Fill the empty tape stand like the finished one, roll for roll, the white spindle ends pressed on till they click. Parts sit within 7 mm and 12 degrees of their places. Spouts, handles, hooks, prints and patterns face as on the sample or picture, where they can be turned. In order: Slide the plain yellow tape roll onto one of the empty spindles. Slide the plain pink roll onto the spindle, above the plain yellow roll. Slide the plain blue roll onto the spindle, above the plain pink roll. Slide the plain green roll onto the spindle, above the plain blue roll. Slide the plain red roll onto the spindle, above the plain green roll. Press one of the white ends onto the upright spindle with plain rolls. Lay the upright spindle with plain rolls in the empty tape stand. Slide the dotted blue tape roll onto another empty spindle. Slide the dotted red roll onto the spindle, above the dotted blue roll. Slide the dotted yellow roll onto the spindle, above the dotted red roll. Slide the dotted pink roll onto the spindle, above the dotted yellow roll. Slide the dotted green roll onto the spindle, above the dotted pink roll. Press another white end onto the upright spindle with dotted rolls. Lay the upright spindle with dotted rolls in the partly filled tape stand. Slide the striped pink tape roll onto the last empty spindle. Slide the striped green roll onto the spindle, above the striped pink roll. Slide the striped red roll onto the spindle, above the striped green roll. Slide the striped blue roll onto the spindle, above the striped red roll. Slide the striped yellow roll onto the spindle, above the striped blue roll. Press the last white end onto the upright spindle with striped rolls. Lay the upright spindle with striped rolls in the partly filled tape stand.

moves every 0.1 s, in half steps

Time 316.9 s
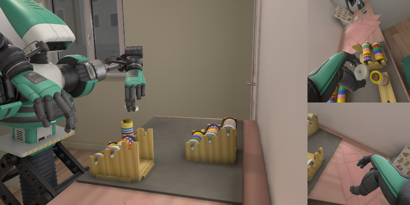C512 R439543406509598515588500452065t515507624i523587625m506587625r490540566l478539559e335527393 L473554498501600501501499600044t515482624i524423625m506423625r490457556l478458551e468517605

L467536522502506501500
L490530506
L497512501
L500502500499500502500
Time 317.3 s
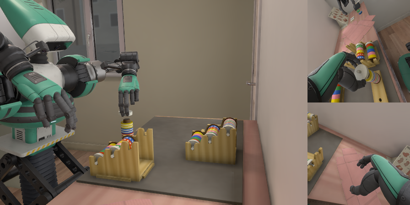C512 R439543405509598515588500452065t515507624i523587625m506587625r490540566l478539559e335527393 L469560501501600502503498600044t515482624i524423625m506423625r490457556l478458551e466520608

hold
hold
L502508501500500496500
L504518502501500489500
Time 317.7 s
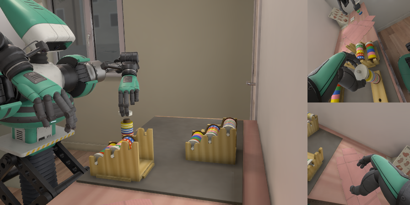C512 R439543406509598515588500452065t515507624i523587625m506587625r490540566l478539559e335527393 L469560501502600501503499600044t515482624i524423625m506423625r490457556l478458551e466520608

L501522503501500489500
L499520502501500494500
L499518502
L500518500t501469491
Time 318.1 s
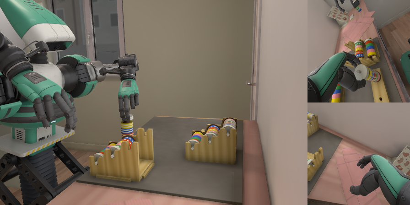C512 R439543406509598515588500452065t515507624i523587625m506587625r490540566l478539559e335527393 L470565501507600502503498600044t515482624i524423625m506423625r490457556l478458551e466521609

L500520500
L500524500
L502528501
L502530501
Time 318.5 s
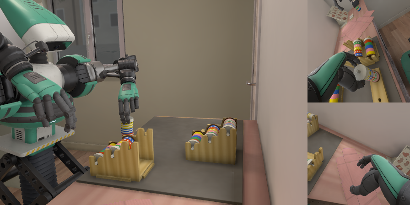C512 R439543406509598515588500452065t515507624i523587625m506587625r490540566l478539559e335527393 L470567501507600501503499600043t513482624i524424625m506425625r490457556l478458551e466522609

L501526503t505469491m500515496
L501524503502500501500
hold
hold
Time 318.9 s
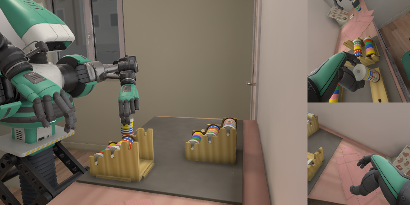C512 R439543406509598515588500452065t515507624i523587625m506587625r490540566l478539559e335527393 L470569501508600501503499600042t512481624i524424625m506425624r490457556l478458551e465523609

L499506502t504477495i499511498m500511498
L497492501t500495500i500502500m500501500
L498490499t499504500i500498500m500497500
Lt499504500i500497500m500496500
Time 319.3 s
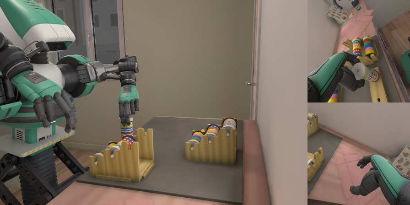C512 R439543405509598515588500452065t515507624i523587625m506587625r490540566l478539559e335527393 L470569501507600501503498600040t513481624i524424625m506427624r490457556l478458551e466523609

L500494500t499504500i500497500m500496500
L500494500t499504500i500497500m500496500
Lt500507500i500494500m500494500r500501501l500501501
L500494500t502505500i500496500r500501502l500500503e500490496
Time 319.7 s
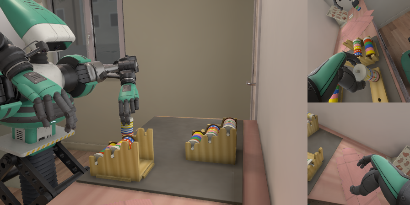C512 R439543406509598515588500452065t515507624i523587625m506587625r490540566l478539559e335527393 L470568501507600501503498600049t512485624i524421625m506422624r490457556l478458551e466523609

L500482500i500498500m500496500r500502506l500501504
L500468500500500504500m500499501r500501504l501502506
L498464499500500509500t501500500r500503504
L499466497499500511500t501500501r500502504l500500502
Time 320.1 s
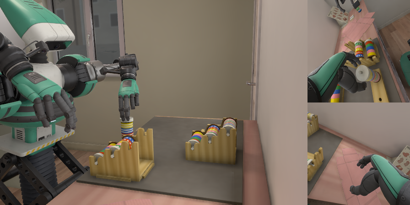C512 R439543406509598515588500452065t515507624i523587625m506587625r490540566l478539559e335526393 L470564501505600501503498600057t514489624i524418625m506417625r490459561l478460556e466520609

L501480498498500508500l500500502
hold
Lr500499501
Lr500499501l501501501
Lr500499501
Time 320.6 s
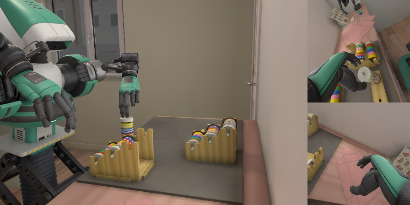C512 R439543406509598515588500452065t515507624i523587625m506587625r490540566l478539559e335526393 L470560501501600501503499600057t515489625i524418625m506418625r490460565l479461560e466520608

hold
Lt500495500i500506500m500505500
L500502500t500490500i500511500m500511500
L500504500t500489500i500512500m500512500
Lt500489500i500510500m500511500
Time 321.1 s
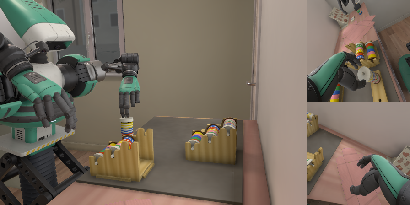C512 R439543406509598515588500452065t515507624i523587625m506587625r490540566l478539559e335526393 L470561501501600501503499600042t515483625i524426625m506425625r490460566l479461560e466520608

L499504502t500496499i500504500m500505500
Lt500496499i500503500m500503500
L500504500t500497499
Lt501491498i499504499m500504498r500500498l500500498
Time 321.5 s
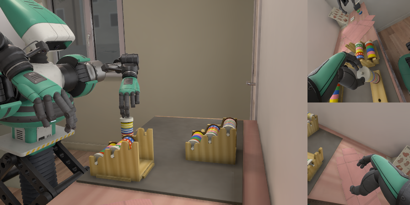C512 R439543406509598515588500452065t515507624i523587625m506587625r490540566l478539559e335526393 L470562501501600501503499600027t515475624i524433625m506433625r490460566l479461560e466521609

L500502500t500498500i500501500m500501500r500500501l500500499
L500502500t501496499i499503499m500503499r500500499
L500506500t500503501i500499501m500498501r500500501l500500501
L500512500t500499500i500501500m500501500
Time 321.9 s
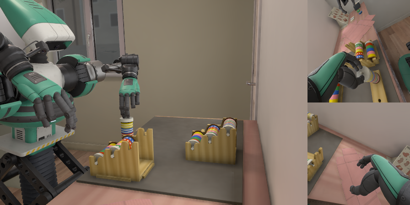C512 R439543406509598515588500452065t515507624i523587625m506587625r490540566l478539559e335526393 L470562501501600501503499600019t515470623i523436625m506436624r490460565l479461559e466521609

L500518500t500494499i500503499m500503499r500499498l500499498
L499520502t500502501i500499500m500499500r500500501l501500500
L499524502i500498501r500500501l500500501
L499532502m500497501
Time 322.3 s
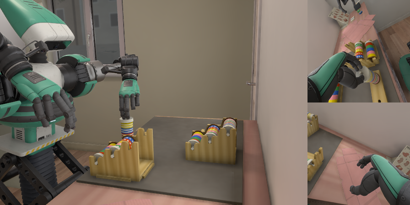C512 R439543406509598515588500452065t515507624i523587625m506587625r490540566l478539559e335526393 L470564501501600500503500600019t515469623i523435624m506436624r490460565l479461559e466521609

L501534503t500505501i501497501m500498501
Lt500505502m500498501
L501528503t500506502i501496501
L501514503i501495502m500497502
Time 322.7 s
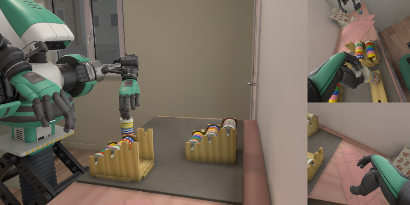C512 R439543406509598515588500452065t515507624i523587625m506587625r490540566l478539559e335526393 L469564501501600500503500600019t515470623i523436624m506435624r490460566l478461560e466521609

L501498503t500507502
L499482502t500508502i501495502
L497474501m500498501
Lt500499499i500501499m500500499
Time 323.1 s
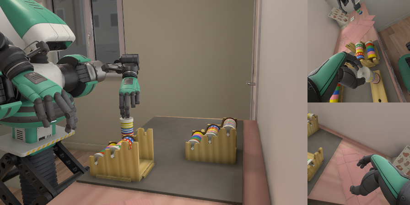C512 R440543405509598515588500452065t515507624i523587625m506587625r490540566l478539559e335526393 L470561501500600501503499600030t515477625i524431627m506432626r490460566l478461560e466521608

Lt500497499i499503499m500501499
Lt500497499
L502500501t500498500
L502502501498498504500t500505500i500494500m500494500
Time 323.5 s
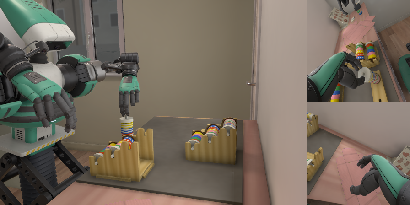C512 R439543406509598515588500452065t515507624i523587625m506587625r490540566l478539559e335526393 L469560501501600501503499600025t515474624i523434626m506433625r490460566l478461560e466521608

L504506502497496510500t500511500i500488500m500489500
L504512502496492518500t500516500i500484500m500484500
L506518501494488526500t500514500i500486500m500486500
L508522502492486531500
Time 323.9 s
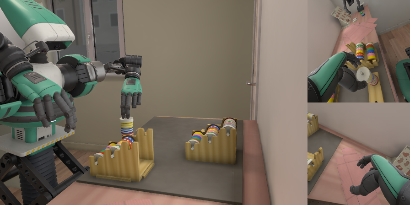C512 R439543406509598515588500452065t515507624i523587625m506587625r490540566l478539559e335526393 L470562501489599498498502600056t515488625i523418626m506417626r490460566l478461560e465522610

L507524503492486534500
L507524503492486534500
L507524503492484531500
L507524503492484531500
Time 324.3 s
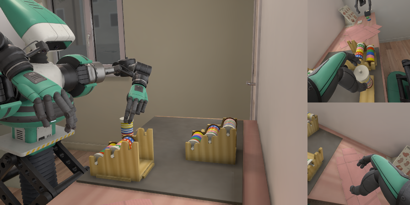C512 R439543406509598515588500452065t515507624i523587625m506587625r490540566l478539559e335526393 L470567501466594490486506599063t515492625i523414626m506414625r490460566l478461560e463526612

L507524503493484532500
L505526503492486534500
L505526503491486533500
L507526503492484531500
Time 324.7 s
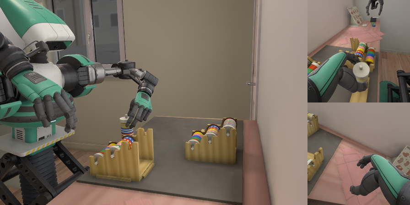C512 R439543406509598515588500452065t515507624i523587625m506587625r490540566l478539559e335526393 L471571501449584482476506597064t515492625i523414626m506414625r490460566l478461560e462529613

L506526505493484532500
L505528504493486532500
L505528504492486534500e500506500
L505526503492484531500
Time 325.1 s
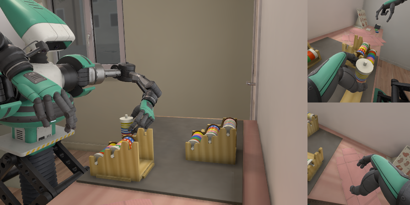C512 R439543406509598515588500452065t515507624i523587625m506587625r490540566l478539559e335526393 L471577502431566470463504593064t515492625i523414626m506414625r490460566l478461560e461532614

L505524503492484531500
L503524504493488528500
L501518503494490522500
L502512501498494514500
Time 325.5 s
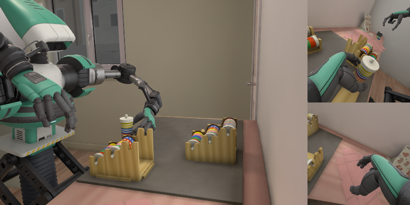C512 R439543406509598515588500452065t515507624i523587625m506587625r490540566l478539559e335527393 L472581502423550460454500589064t515492625i523414626m506414625r490460566l478461560e461534614

hold
hold
hold
L494500499t500494500i500504500m500506500
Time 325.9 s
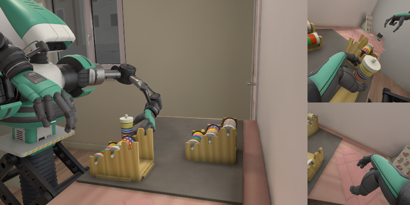C512 R439543405509598515588500452065t515507624i523587625m506587625r490540566l478539559e335527393 L472582502422548459453499588064t515492625i523414626m506414625r490460566l478461560e461534614

L491502496t500489500i500510500m500511500
L493502497t500488500i500511500m500512500
Lt500489500i500511500m500512500
Lt500490500i500511500m500505500
